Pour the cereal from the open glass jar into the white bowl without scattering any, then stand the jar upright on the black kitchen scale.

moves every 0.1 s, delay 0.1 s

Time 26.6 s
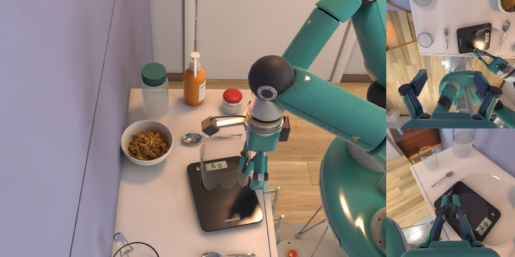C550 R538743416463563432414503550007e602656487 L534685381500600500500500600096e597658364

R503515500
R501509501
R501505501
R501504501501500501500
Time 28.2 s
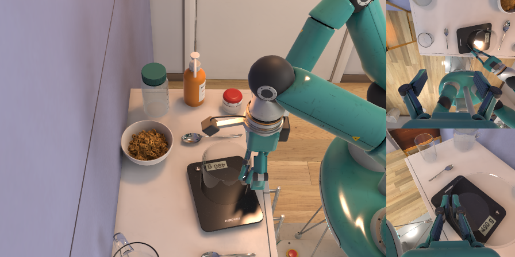C550 R539749416462564433413501550007e599658485 L534685381500600500500500600096e597658364

R501497500
hold
hold
hold
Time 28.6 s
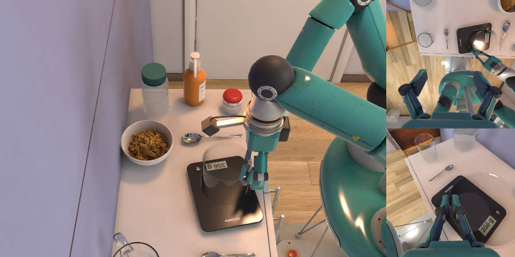C550 R540749416462564433413501550007e599658485 L534685381500600500500500600096e597658364

hold
R500499500500500500528
hold
hold
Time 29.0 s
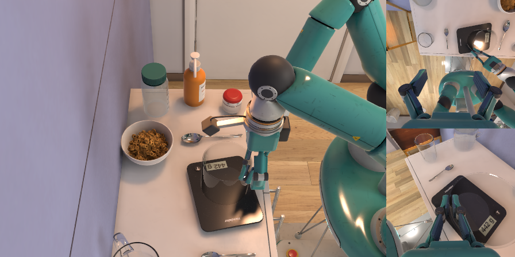C550 R539749416463565433413501550008e599658485 L534685381500600500500500600096e597658364

hold
hold
hold
R500496500
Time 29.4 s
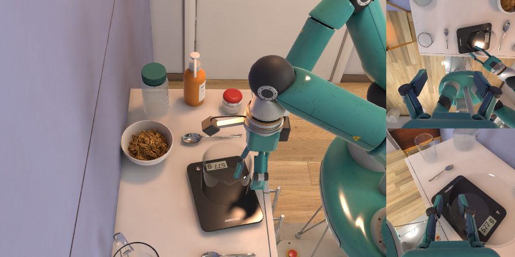C550 R539749416462564433413501550035e599658485 L534685381500600500500500600096e597658364

R499492500
R499485501
R501476502
R502470503
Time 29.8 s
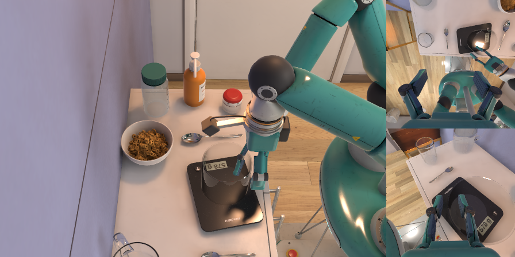C550 R539743416462564433413501550035e603656486 L534685381500600500500500600096e597658364

R503467505
R505465508501500500528
R508462512
R510462517500500500540
